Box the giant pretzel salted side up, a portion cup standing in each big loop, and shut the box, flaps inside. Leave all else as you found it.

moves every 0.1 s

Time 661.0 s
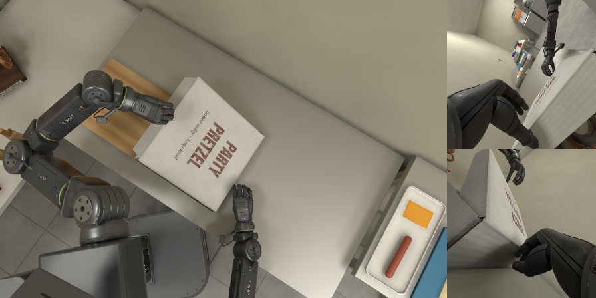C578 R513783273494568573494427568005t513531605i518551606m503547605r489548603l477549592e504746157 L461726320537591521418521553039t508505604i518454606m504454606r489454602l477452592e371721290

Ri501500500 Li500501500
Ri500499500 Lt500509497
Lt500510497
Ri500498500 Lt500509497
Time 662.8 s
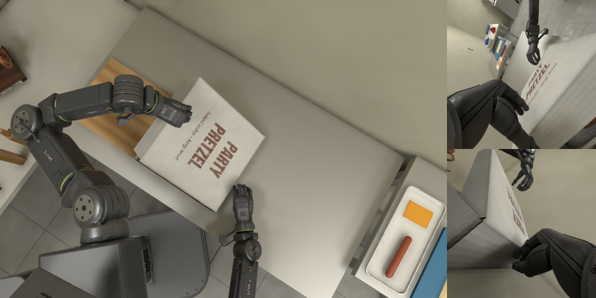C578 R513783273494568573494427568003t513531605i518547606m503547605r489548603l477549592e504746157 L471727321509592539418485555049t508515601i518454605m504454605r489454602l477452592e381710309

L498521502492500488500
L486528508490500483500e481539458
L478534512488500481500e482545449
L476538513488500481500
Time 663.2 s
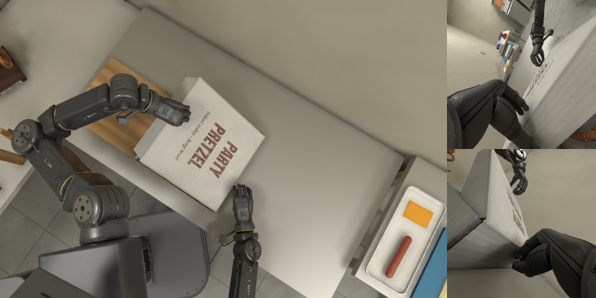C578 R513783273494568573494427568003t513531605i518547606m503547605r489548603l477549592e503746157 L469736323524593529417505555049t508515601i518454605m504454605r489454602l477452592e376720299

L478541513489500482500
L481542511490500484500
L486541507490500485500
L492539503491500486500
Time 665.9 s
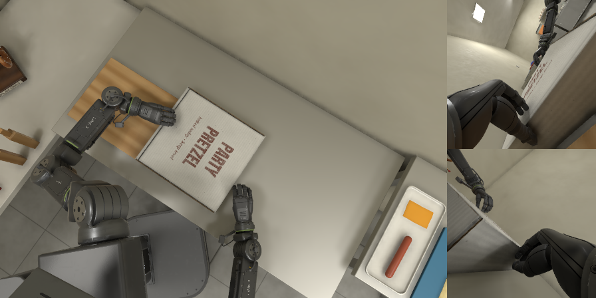C578 R513783273494568573494427568004t513531605i517548605m503547605r489548603l477549592e504746157 L457777331563577502431555546035t508501605i518454605m504454605r489454602l477452592e379741280

R514491488t500489500i501510500m500511500r500508499l500510500 L493484504t500501500
R518482479t500485500i500515500m500515500r500512500l500515500 L487472507i500499500m500499500r500499500l500499500
R515472472t500486500i500513500m500513500r500514500l499513500 L483464509t502507499i500490500m500490500r500491500l500493500
R509464467l500509500 L481459510t503507499i500478501m500483500r500480500l499481500
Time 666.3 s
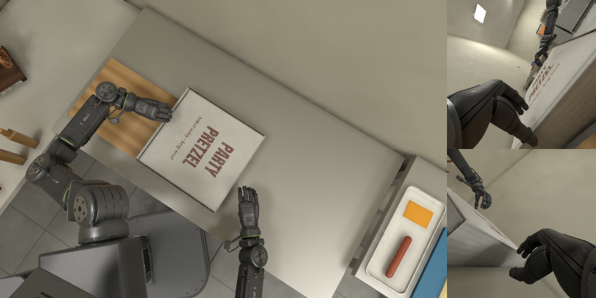C578 R518778267494568573494427568032t513517605i518562605m503562605r489560602l477564592e507742151 L453770333563577502431555546039t508503605i518451605m504451605r489452602l477450592e377737281

R504458464 L480457512t504507499i500471501m500474500r500476501l499472499
R501463469 L483464510i500476500m500479501r500475500l500476498
R499477481 L489478506m500483499l500486497
R499490491 L495490502t501501500m500491499r500491499l500495498
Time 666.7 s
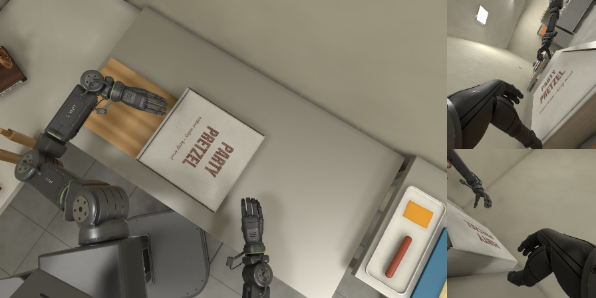C578 R519766257494568573494427568040t513513605i518565605m503566605r489566602l477568592e512735139 L448758337563577502431555546074t512509604i518421606m504424606r489422602l477421590e373731283

Lt501501500
hold
hold
hold
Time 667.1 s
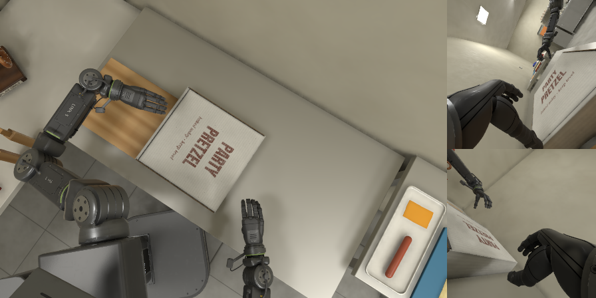C578 R519766256494568573494427568040t513513605i518565605m503566605r489566602l477568592e512734139 L447757337563577502431556546078t513510603i518420605m503420605r489419602l476419589e373731283

Lt500499500
Lt500498501
Lt500497501
Lt500496501
Lt500495501
Lt500496500
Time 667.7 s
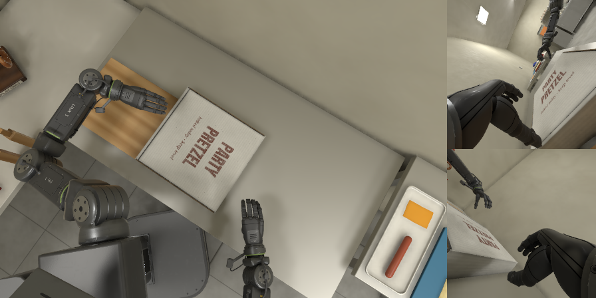C578 R519766256494568573494427568040t513513605i518565605m503566605r489566602l477568592e512734139 L447757337563577502431556546072t513504605i518420605m503420605r489419602l476419589e373731283

Lt500497500
hold
hold
hold
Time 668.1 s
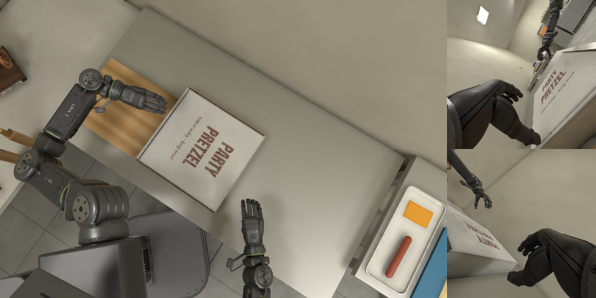C578 R519766256494568573494427568040t513513605i518565605m503566605r489566602l477568592e512734139 L447757337563577502431556546070t513502605i518420605m503420605r489419602l476419589e373731283

hold
hold
hold
hold
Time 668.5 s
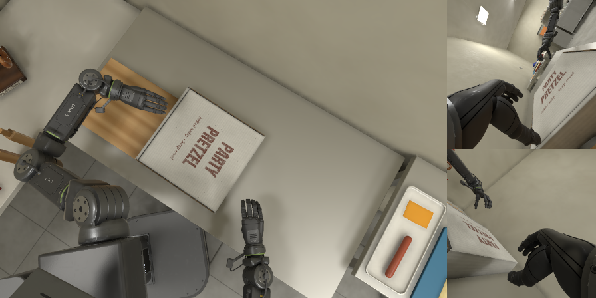C578 R519766256494568573494427568040t513513605i518565605m503566605r489566602l477568592e512734139 L447757337563577502431556546070t513502605i518420605m503420605r489419602l476419589e373731283

done
